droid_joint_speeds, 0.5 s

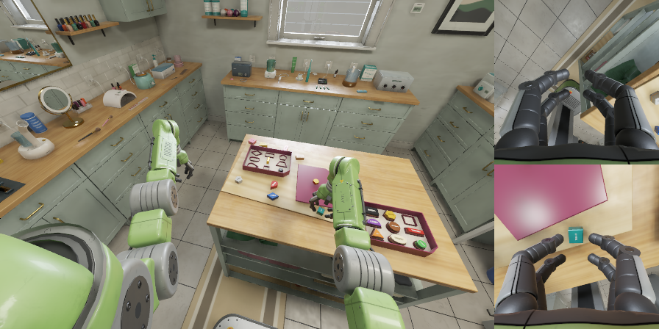R joints -2 14 53 33 136 125 -112, 599 -180 57, 0 0 -100, -34 -94 0, 37, tips 18 -27 147, 18 26 147, -18 26 146, -18 -26 146. L joints 28 31 49 17 139 121 -116, 585 459 102, -1 -1 -100, 69 -72 0, 22, tips 18 19 147, 18 -19 146, -18 -19 147, -18 19 147. Torso joints 774. Base. Head 15 45. Camera 114 22 749, 68 18 -71, 26 -97 0

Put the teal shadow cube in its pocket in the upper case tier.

[0.01, -0.01, 0.01, 0.00, 0.00, 0.01, -0.01, 0.70, 0.000, 0.000, 0.000, 0.000, 0.000, 0.000, 0.000, 0.000, 0.000, 0.000, 0.000, 0.000, 0.00, 0.00, 0.00, 0.00, 0.00, 0.00, 0.00, 0.83, 0.000, 0.000, 0.000, 0.000, 0.000, 0.000, 0.000, 0.000, 0.000, 0.000, 0.000, 0.000, 0.000, 0.000, 0.000, 0.000, 0.00, 0.00]
